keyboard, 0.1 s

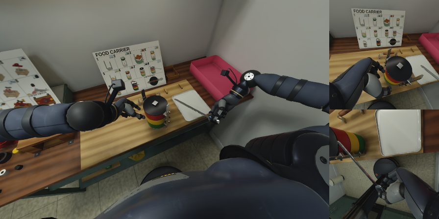R 227 448 249, -52 26 -81, -16 91 39, 5, tips 15 32 124, 23 54 124, 7 49 125, -10 43 56, -22 42 51. L -105 395 253, 62 78 11, 46 -24 -85, 29, tips 15 -17 124, 15 -77 125, 7 -44 74, -10 -40 66, -22 -39 60. Head -19 56. Camera 617, 0 83 56, 100 0 0

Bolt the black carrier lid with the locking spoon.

R> a3 r1 s22 k2 e2 j2 x5
